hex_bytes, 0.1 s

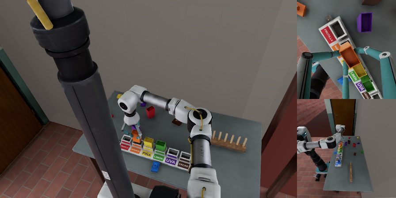R -161 1012 734, 1 100 2, 99 -1 16, 30, tips 0 -20 198, 26 13 200, -15 6 198. Base. Camera 1131, -6 70 71, 100 8 0

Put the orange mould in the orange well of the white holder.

7FB80285D800800800E95800800800800800800800800800800800800
